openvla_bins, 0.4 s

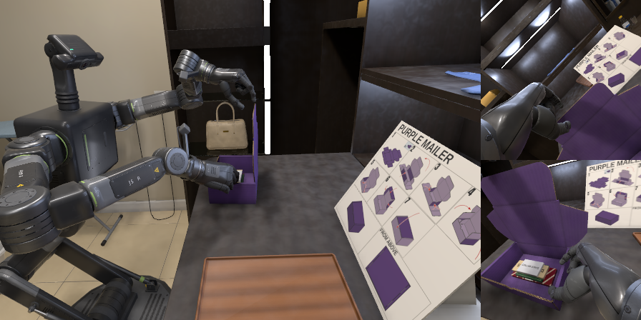R -49 61 904, 10 38 92, 99 -1 -10, 34, tips 16 13 125, 15 80 126, 6 44 74, -10 41 66, -22 39 60. L 20 -184 939, 56 78 28, -79 40 47, 18, tips 15 -24 125, 15 -70 125, 6 -44 75, -10 -40 66, -21 -39 60. Base. Camera 484, -4 -92 -39

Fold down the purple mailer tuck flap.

128 128 128 128 128 128 88 126 129 128 127 128 127 128 128 128 128 128 128 128 128 128 129 127 129 128 128 128 49 128 128 128 128 128 128 128 128 128 128 128 128 128 128 128 128 128 128
